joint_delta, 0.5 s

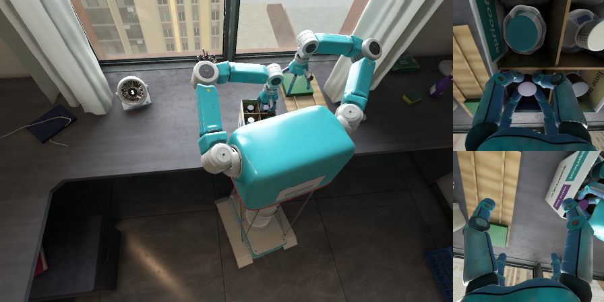R joints 95 66 -56 123 116 -102 37, 339 -202 1077, 0 -1 -100, 70 72 -1, 126, tips 0 -71 123, 71 0 123, 0 71 123, -71 0 123. L joints 111 19 -79 101 -74 80 -140, 311 -65 978, 1 -1 -100, -46 89 -2, 27, tips 0 17 123, 19 0 123, 0 -24 123, -20 0 123. Torso joints 395. Base. Camera -351 424 1930, 46 -21 -87, -35 -94 4

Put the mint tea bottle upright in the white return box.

Ri501500499m500500500r500500500 L499500499500499500500509t500506500i504500500m500498500r496500500 B500500500
